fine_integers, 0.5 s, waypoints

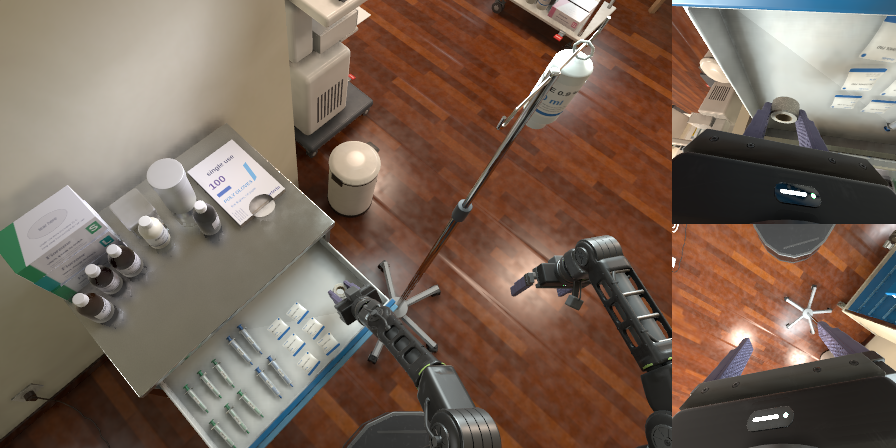R 549 -198 1068, 0 0 -100, 0 100 0, 110. L 591 300 916, 54 36 -76, -55 83 0, 42. Camera 236 362 2126, 42 -4 -91, 0 -100 4
54869,-19830,106763,0,-31402,-6,11000,59127,30002,91568,-7124,23534,2593,4192

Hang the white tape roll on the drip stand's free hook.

54863,-19822,106767,-1,-31411,-2,11000,59638,26035,108704,-3285,22597,9057,3212
